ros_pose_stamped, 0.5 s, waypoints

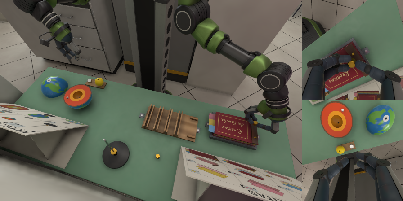R 354 -141 193, 0 0 -100, 0 -100 0, 17, tips 0 -18 145, 12 16 146, -12 16 146. L 257 673 64, 0 0 -100, 47 88 0, 8, tips 0 13 129, 12 -11 130, -12 -13 130. Base. Camera 684 419 653, -49 -26 -83, -45 89 -1
right_pose: {position: {x: 0.3538, y: -0.1410, z: 0.1927}, orientation: {x: 1.000, y: 0.000, z: -0.001, w: 0.000}}
right_gripper: {position: 0.0173}
right_thumb: {thumb_x: 0.0000, thumb_y: -0.0180, thumb_z: 0.1450}
right_index: {index_x: 0.0115, index_y: 0.0164, index_z: 0.1464}
right_middle: {middle_x: -0.0115, middle_y: 0.0164, middle_z: 0.1465}
left_pose: {position: {x: 0.2571, y: 0.6727, z: 0.0636}, orientation: {x: 0.244, y: 0.970, z: -0.001, w: 0.002}}
left_gripper: {position: 0.0084}
left_thumb: {thumb_x: 0.0000, thumb_y: 0.0134, thumb_z: 0.1291}
left_index: {index_x: 0.0115, index_y: -0.0114, index_z: 0.1302}
left_middle: {middle_x: -0.0115, middle_y: -0.0127, middle_z: 0.1302}
base: {forward: 0.0000, left: 0.0000, turn_left: 0.000}

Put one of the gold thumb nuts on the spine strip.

right_pose: {position: {x: 0.3539, y: -0.1415, z: 0.1926}, orientation: {x: 1.000, y: 0.000, z: -0.001, w: 0.000}}
right_gripper: {position: 0.0166}
right_index: {index_x: 0.0115, index_y: 0.0166, index_z: 0.1463}
right_middle: {middle_x: -0.0115, middle_y: 0.0166, middle_z: 0.1468}
left_pose: {position: {x: 0.2472, y: 0.6790, z: 0.0596}, orientation: {x: 0.244, y: 0.969, z: -0.035, w: -0.006}}
left_gripper: {position: 0.0000}
left_thumb: {thumb_x: 0.0000, thumb_y: 0.0095, thumb_z: 0.1270}
left_index: {index_x: 0.0115, index_y: -0.0067, index_z: 0.1274}
left_middle: {middle_x: -0.0115, middle_y: -0.0080, middle_z: 0.1275}
